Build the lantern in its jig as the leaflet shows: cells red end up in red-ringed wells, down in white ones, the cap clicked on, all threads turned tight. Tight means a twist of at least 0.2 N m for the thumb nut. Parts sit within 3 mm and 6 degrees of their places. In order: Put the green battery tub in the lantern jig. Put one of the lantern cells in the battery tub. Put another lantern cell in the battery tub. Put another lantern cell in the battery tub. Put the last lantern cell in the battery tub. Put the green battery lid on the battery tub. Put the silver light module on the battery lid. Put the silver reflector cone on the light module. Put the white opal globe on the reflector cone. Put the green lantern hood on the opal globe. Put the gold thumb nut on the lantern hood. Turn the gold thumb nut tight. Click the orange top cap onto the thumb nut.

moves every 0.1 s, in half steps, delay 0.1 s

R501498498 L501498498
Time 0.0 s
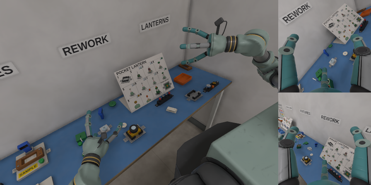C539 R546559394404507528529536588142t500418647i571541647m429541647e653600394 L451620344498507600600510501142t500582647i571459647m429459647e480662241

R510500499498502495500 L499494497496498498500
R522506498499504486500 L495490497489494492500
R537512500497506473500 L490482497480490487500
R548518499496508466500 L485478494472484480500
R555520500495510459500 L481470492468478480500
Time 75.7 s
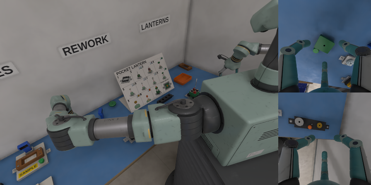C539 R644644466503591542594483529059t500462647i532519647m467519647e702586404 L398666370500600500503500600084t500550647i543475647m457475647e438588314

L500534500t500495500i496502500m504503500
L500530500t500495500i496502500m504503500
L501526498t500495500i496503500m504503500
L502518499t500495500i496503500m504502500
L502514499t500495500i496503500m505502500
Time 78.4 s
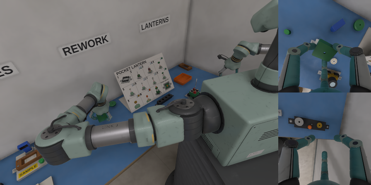C539 R644644466503591542594483529059t500462647i532519647m467519647e702586404 L437649387474593526502473596053t500534646i529483646m469481647e439584302

R501498498 L633482552520498503500e494516592
L633482552519498499500e497512603
L631480552516500494500i487507496m514511495
L630480554513500491500
L631480552510500486500
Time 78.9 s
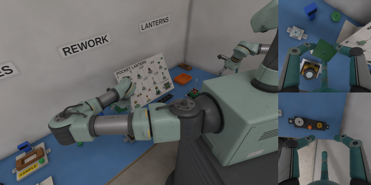C539 R644644466503591542594483529059t500462647i532519647m467519647e702586404 L465645398471587539501459591054t500534646i529483646m469481647e438587320

L630480554509502482500
L630480554510502480500
L629480553510502480500
L629480551508502479500
L629480551508502479500
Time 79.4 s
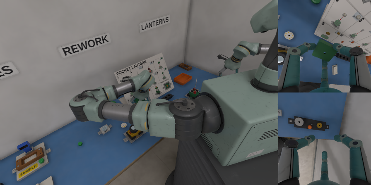C539 R644644466503591542594483529059t500462647i532519647m467519647e702586404 L492641410482587546497453588053t500534647i529483646m469482647e443590346

L629480553505502481500
L630480554503502482500
L630480554498500483500e586496620
L630478554493500486500e589480615
L630478556489498487500e602470612
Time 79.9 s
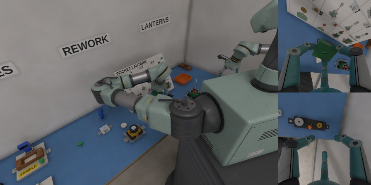C539 R644644466503591542594483529059t500462647i532519647m467519647e702586404 L520638421494588548491452587053t500534647i529483646m469482647e457592371

L630478556484498490500e607478603
L629480553479498492500
L628476555475498493500
L628478555471498494500
L630478556468496496500
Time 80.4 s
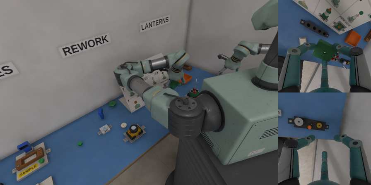C539 R644644466503591542594484529059t500462647i532519647m467519647e702585404 L548634433499593537487464592053t500534647i529483646m469482647e481587393

L630478556466496497500
L630478554465496499500
L625482552467496499500i489508497
L615490550469496500500
L591508539476498498500
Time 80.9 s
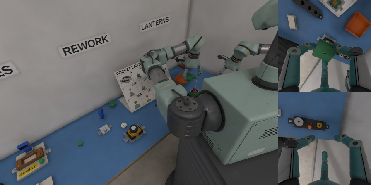C539 R644645466503591542594484529059t500462647i532519647m467519647e702585404 L575630444500599512484488598053t500534647i529483646m469482647e513581406

L557534526486498498500e597522508
L526544511494498498500
L505536503
hold
hold
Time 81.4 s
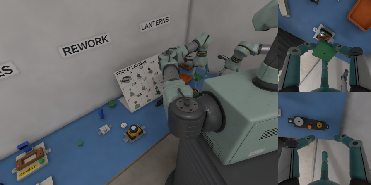C539 R644645466503591542594484529059t500462647i532519647m467519647e702586404 L588636449500600500482500598054t500534647i529483646m469482647e531583407

L499500496
hold
hold
hold
hold
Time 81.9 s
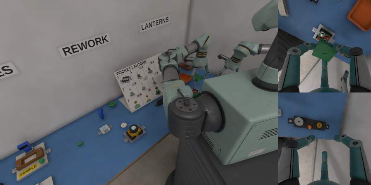C539 R644644466503591542594484529059t500462647i532519647m467519647e702586404 L588637450500600500482500598054t500534647i529483646m469482647e531584407

hold
hold
L495496495
hold
L495498495
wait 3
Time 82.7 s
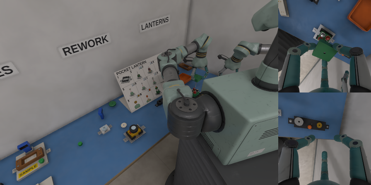C539 R644644466503591542594484529059t500462647i532519647m467519647e702586404 L588637449500600500482500598054t500534647i529483646m469482647e530584407

hold
L497498495
L498502493500502500500
L498506493
L498508493
L499510496
L499512496
L499512496i489506496m515512494
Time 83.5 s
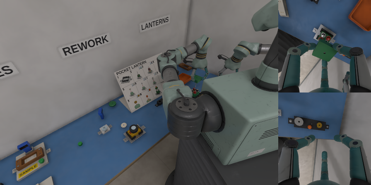C539 R644644466503591542594484529059t500462647i532519647m467519647e702586404 L587639449500600500483500599054t500534647i529483646m469482647e530585407

L499512496
L499512498
L499512498m513511495
L499512498
L499512496
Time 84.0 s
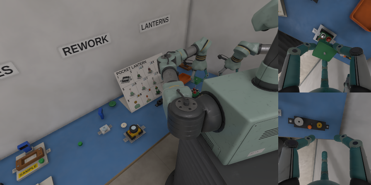C539 R644644466503591542594484529059t500462647i532519647m467519647e702586404 L588642449500600500483500598053t500534647i529483646m468482646e530587407

L497512495
L497512497
L497512497
L499512498t499488497i491507497m514510495
hold
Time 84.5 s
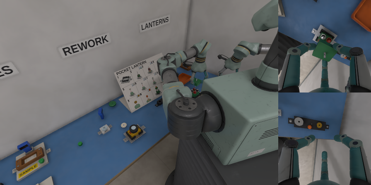C539 R644644466503591542594484529059t500462647i532519647m467519647e702586404 L587645449500600500483500599053t500534647i529483646m468482646e530590407

hold
Lt499487496m515511494
hold
hold
L499518498t499488496m514510495
L499538498
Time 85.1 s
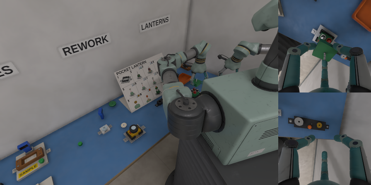C539 R644644466503591542594484529059t500462647i532519647m467519647e702586404 L588646449500600500483500599053t500534647i529483646m469482646e530590407

L497560497
L497568497
L497564497
L499552496
L499532498
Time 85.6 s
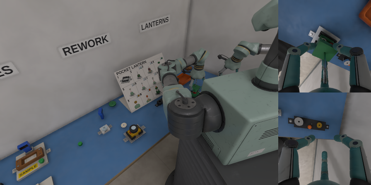C539 R644645466503591542594484529059t500462647i532519647m467519647e702586404 L587659449500600500483500599053t500534646i529483646m469482646e531597406

hold
hold
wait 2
L497498497500498500500t500494499i495503499m507506498
Lt500499500i499500500m501500500
Lt500502500i501499500m499499500
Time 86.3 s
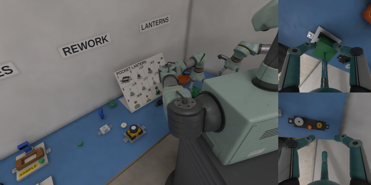C539 R644644466503591542594484529059t500462647i532519647m467519647e702586404 L588662449500600500483500598054t500534647i530483646m469482646e531600405

L499496498t500503500i502499500m498499500
Lt500504500i503499500m497499500
Lt500505500i505497500m496498500
hold
Lt500503500m499499500
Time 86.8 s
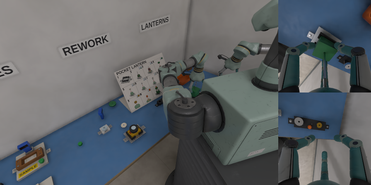C539 R644644466503591542594484529059t500462647i532519647m467519647e702586404 L587662449500600500482500598062t500539647i533481646m465480646e531600405

L499488496i502499500
L499474496
L499462498
L499458498
L499466496
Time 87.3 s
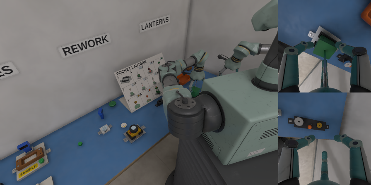C539 R644644466503591542594484529059t500462647i532519647m467519647e702586404 L588659449500600500482500598068t500542647i536479646m464479646e531598406

L497478495
hold
hold
hold
Lm499500500
Lt500506502i505497502m495497502
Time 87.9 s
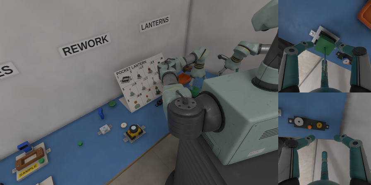C539 R644644466503591542594484529059t500462647i532519647m467519647e702586404 L587655449500600500482500598068t500542647i536479646m464479646e530595406

Lt500519503i516490503m484491503
Lt500532502i527484502m473484502
Lt500530498i529483498m471484498
Lt500520497i521488497m479488497
Lt500512497
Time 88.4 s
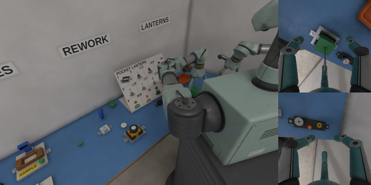C539 R644644466503591542594484529059t500462647i532519647m467519647e702586404 L587655449500600500482500598133t500574649i564463649m436463649e530595406

hold
Lt500504499
Lt500499500i499501500m501501500
L495484495t500486500i492505500m509505500e500500500
L489462493504500499500i490506500m511506500
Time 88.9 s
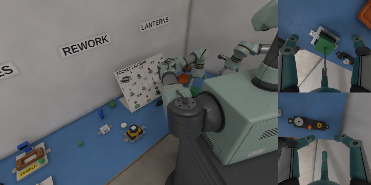C539 R644644466503591542594484529059t500462647i532519647m467519647e702586404 L587655448500600500482500598142t500582647i570459647m430459647e530595406

L467454483511498499500t500489499i491505499m509505499
L439464467519496497500t500494499i491505499m508505499
L409480453526492495500t500495500i491505500m509505500
L388494439533492492500t500495500i490506500m510506500
L377498434535492493500t500494500i489506500m510506500e339516452
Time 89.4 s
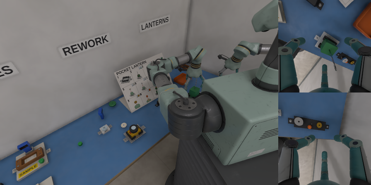C539 R644644466503591542594484529059t500462647i532519647m467519647e702586404 L577649444502599512479489597112t500565646i555468647m445468647e516595405

L372502430533492494500t500493500i490506500m510506500
L372502430528492495500t500492500i490506500m510506500
L372502430523490498500t500492500i490506498m510506498
L374502431516490500500t500492500i490506494m510506494
L374502431510490503500t500492500i490506490m510506490
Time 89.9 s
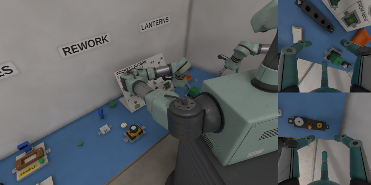C539 R644644466503591542594484529059t500462647i532519647m467519647e702586404 L550650431504594534472468591081t500554646i539477646m460477646e483598393

L371502432505490505500t500492500i490506488m510506488
L371500434500490508500t500488494i496502494m504502494
L371500434497490510500t500488491i496502495m504502495
L373500435494488509500t500489489
L373502435490488508500t500492494
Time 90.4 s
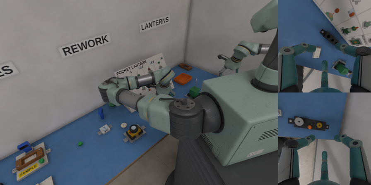C539 R644644466503591542594484529059t500462647i532519647m467519647e702586403 L523650418498593537467465588053t500538640i528484634m472484634e461597374

L373502435488490505500t500496502i495503498m505503498
L372500437487490503500t500501502i500500501m500500501
L372500437483490502500t500499496i501500500m499500500
L372500437480490499500t500499496i499501499m501501499
L372500437476490496500t500499497i501499500m499499500
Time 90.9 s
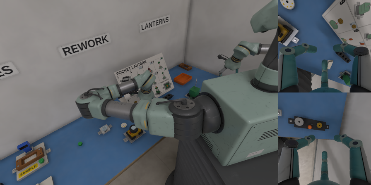C539 R644644466503591542594484529059t500462647i532519647m467519647e702586404 L496651405492596527461472588047t500533635i526485633m473485633e445593349

L372502438473490491500t500500499
L372506438470490490500
L379522442470492488500t500499499
L396552449473492491500
L422576460481494493500
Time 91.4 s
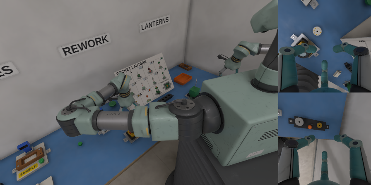C539 R644644466503591542594484529059t500462647i532519647m467519647e702586404 L470654392498600507454493589047t500532633i527484632m473484632e439589327

L453588475488496497500
L478574488
L495548497
L501522498
hold
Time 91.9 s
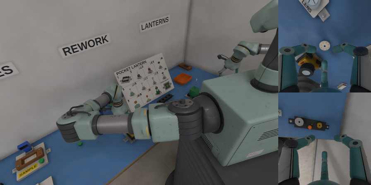C539 R644644466503591542594483529059t500462647i532519647m467519647e702586404 L461669388500600500452500588047t500531633i527484632m473484633e439593323

hold
L501498498
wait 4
L504498501
hold
hold
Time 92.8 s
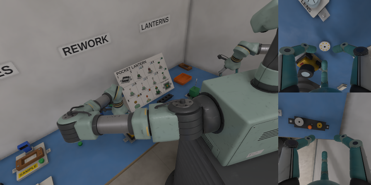C539 R644644466503591542594483529059t500462647i532519647m467519647e702586404 L461669388500600500452500588047t500531633i527484632m473484633e439593323

hold
hold
L501512498
L501528498
L501540498
L501542498
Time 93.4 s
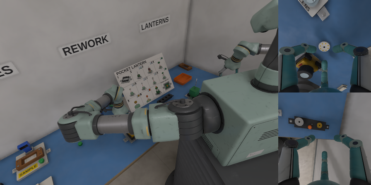C539 R644644466503591542594484529059t500462647i532519647m467519647e702586404 L462671389500600500452500588047t500531633i527484632m473484633e439594324

L501538498
L501532498500500500500
L501524498
L500518500
hold
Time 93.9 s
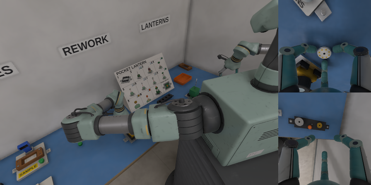C539 R644644466503591542594483529059t500462647i532519647m467519647e702586404 L462679389500600500452500588047t500531633i527484632m473484633e440597326

hold
Lt500501500
hold
hold
L501504498t500496501i496503501m503503501
hold
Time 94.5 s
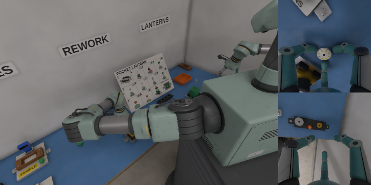C539 R644644466503591542594484529059t500462647i532519647m467519647e702586404 L462680389500600500452500588047t500531632i527484632m473484632e440598326

hold
Lt500495500i496502500m504502500
Lt500495500i496502500m504502500
hold
Lt500499499i496502499m504502499
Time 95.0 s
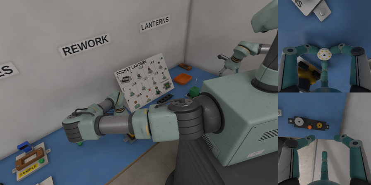C539 R644644466503591542594484529059t500462647i532519647m467519647e702586404 L462680389500600500452500588035t500525632i522487632m478487632e440598326

Lt500492495i487508492m513508492
Lt500485491i479513485m521512485
Lt500483490i477513483m523513483
L501488496
L503464497m521513484
L510430503
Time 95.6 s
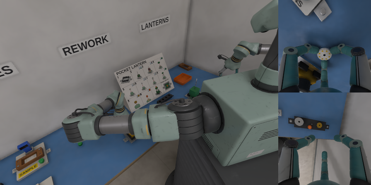C539 R644644466503591542594483529059t500462647i532519647m467519647e702586404 L462679389500600500452500588033t500524632i522489631m480487631e440597325

L522396510t500483489m520514484
L544386520
L572394532e503472551
L596416544
L610438552
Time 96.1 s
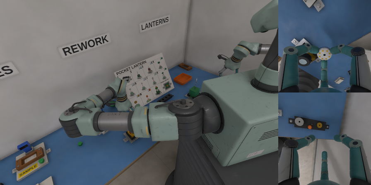C539 R644644466503591542594483529059t500462647i532519647m467519647e702586404 L470660393500600500452500588033t500524632i522489631m481487631e439592328

L619454557
L623464558i475510482m519515484
L626468557
L626468557
L625468559
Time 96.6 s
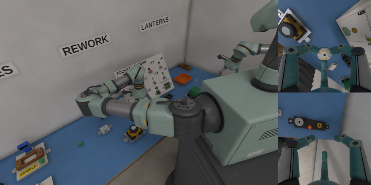C539 R644644466503591542594483529059t500462647i532519647m467519647e702586404 L497651406500600500452500588033t500524632i522489631m480487631e448592356

L625468559
L625468559
L625470559
L625468559
L625470559
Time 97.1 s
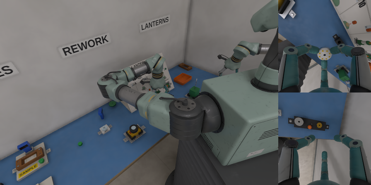C539 R644644466503591542594484529059t500462647i532519647m467519647e702586404 L521645417500600500452500588033t500524632i522489631m480487631e461591376

L624468556
L624470556i475510482m519516484
L623470558
L623470558
L623468558
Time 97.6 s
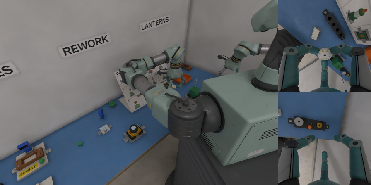C539 R644644466503591542594484529059t500462647i532519647m467519647e702586404 L548640430500600499452500588033t500524632i521489631m479488632e484587395

L624468556
L624468556
L622468556
L616472554
L608482552
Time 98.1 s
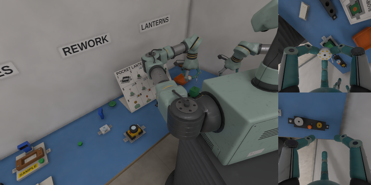C539 R644644466503591542594484529059t500462647i532519647m467519647e702586404 L574633442499600499452500588033t500525632i521488631m479488632e511581405

L585502539
L553530525
L524542511i476510483
L508534502
hold
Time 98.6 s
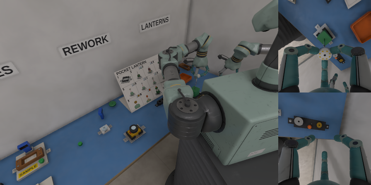C539 R644645466503591542594484529059t500462647i532519647m467519647e702586404 L588637449499600499452500588033t500524632i521488631m479488632e531581407

L499504496
hold
hold
hold
hold
hold
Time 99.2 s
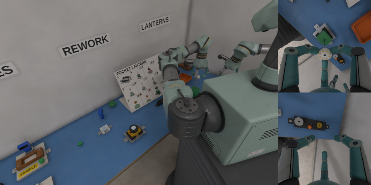C539 R644644466503591542594484529059t500462647i532519647m467519647e702586404 L588639449500600500452500588033t500524632i521488631m479488632e531583407

hold
L495496495
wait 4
L497500495
L495502495
L493506494
